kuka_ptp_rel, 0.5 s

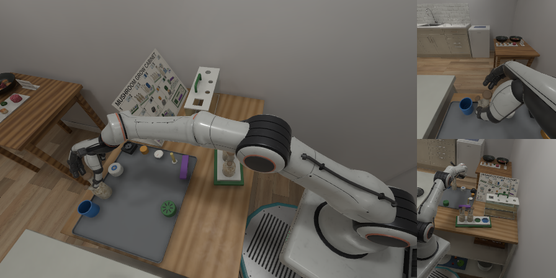R joints -14 57 52 30 37 -14, 883 342 159, -4 57 -82, 100 6 -1, 69, tips 22 23 176, 34 113 178, 9 112 178, -14 57 94, -31 56 84. Torso joints 573. Base. Camera 341 312 791, 34 -46 -82, -83 -55 -4

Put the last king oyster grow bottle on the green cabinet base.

PTP_REL {A1 -0.24, A2 6.98, A3 -0.57, A4 9.92, A5 -5.41, A6 -8.05}
GRIP(68.3)
SET_thumb({thumb_x 0.0, thumb_y -1.8, thumb_z 0.3})
SET_index({index_x 0.1, index_y -0.8, index_z 0.3})
SET_middle({middle_x 0.0, middle_y -0.7, middle_z 0.2})
SET_ring({ring_x 0.5, ring_y 0.0, ring_z 0.6})
SET_little({little_x 0.5, little_y -0.2, little_z 1.5})
